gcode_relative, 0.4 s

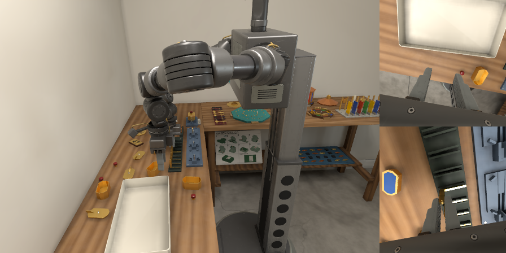R 459 -148 74, 0 0 -100, -100 0 0, 9. L 441 340 284, 0 0 -100, 0 -100 0, 40. Base. Camera 318 1044 762, 3 -90 -43, -100 -1 -4

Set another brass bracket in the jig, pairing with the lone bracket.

T1 G91 G1 X-24.6 Y-39.9 Z50.6 A0.0 B0.2 C16.8 S0.0
